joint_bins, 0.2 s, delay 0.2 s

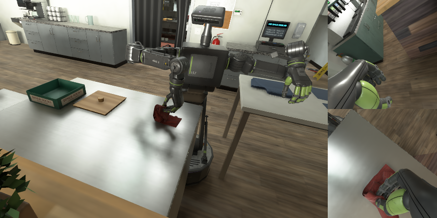R joints 103 32 -95 88 100 -96 -18, 464 -177 65, -18 -63 -76, 19 73 -65, 3, tips 15 38 124, 21 55 125, 4 56 126, -13 50 122, -28 53 109. L joints 69 77 -33 119 76 -99 43, 414 375 162, 0 1 -100, -99 -16 0, 36, tips 15 -21 125, 21 -73 125, 4 -72 125, -12 -73 121, -28 -75 109. Torso joints 317. Base. Camera 1179 -125 491, -85 -7 -52, -13 99 7

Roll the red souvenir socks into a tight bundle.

123 108 121 111 123 122 129 2 128 127 128 128 128 128 128 128 128 128 128 128 128 128 128 128 128 128 128 128 128 128 96 128 128 128 128 128 128 128 128 128 128 128 128 128 128 128 128 128 128 128
